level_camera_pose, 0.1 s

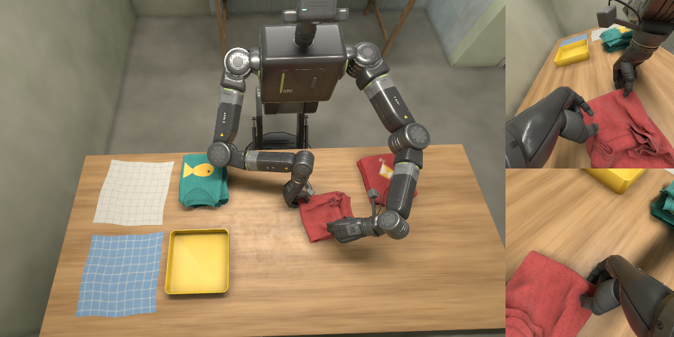R 186 1049 332, 53 83 -18, -84 47 -28, 15, tips 16 26 123, 16 67 124, 7 43 72, -10 40 64, -21 39 57. L 289 986 238, -10 94 33, 96 0 28, 7, tips 15 -31 124, 16 -63 126, 6 -44 75, -10 -40 66, -21 -39 60. Base. Camera 1074, -1 91 42, 100 1 0
R547762333553583482416547472015t500500500i500500500m500500500r500500500l500500500 L572746309490594533596500528007t500500500i500500500m500500500r500500500l500500500 B500500500

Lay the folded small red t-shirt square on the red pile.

R547762333553583482416547472001t501511498i501490498m500500497r500500497l501501498 Li500499499
